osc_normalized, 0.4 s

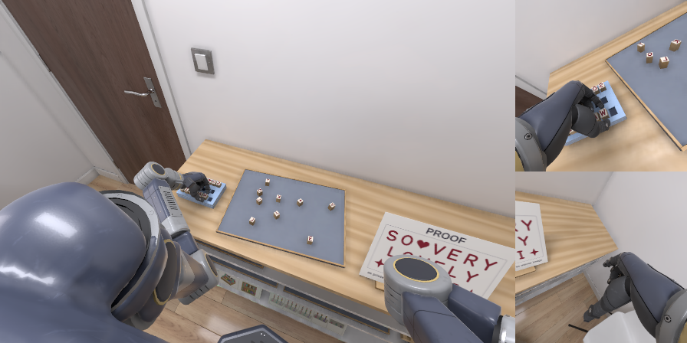R 334 -444 257, 0 0 -100, 68 -73 0, 72, tips 15 -12 123, 15 106 124, 6 44 75, -10 40 66, -22 39 60. L 402 471 47, 5 -25 -97, -98 -19 0, 15, tips 15 -27 124, 15 -67 126, 6 -45 70, -10 -41 63, -22 -40 56. Base. Head 32 47. Camera 101 43 700, 58 36 -73, 53 -85 0

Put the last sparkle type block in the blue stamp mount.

[0.000, 0.000, 0.000, 0.000, 0.000, 0.000, -0.49, 0.000, 0.000, 0.000, 0.000, 0.000, 0.000, 0.000, 0.000, 0.000, 0.000, 0.000, 0.000, 0.000, 0.000, 0.000, 0.065, -0.109, 0.158, 0.019, -0.004, -0.063, 0.74, 0.006, -0.007, 0.005, 0.001, 0.006, 0.000, 0.002, 0.008, 0.008, 0.001, 0.001, 0.008, -0.001, 0.000, 0.007, 0.000, 0.000, 0.000, 0.000, 0.000]
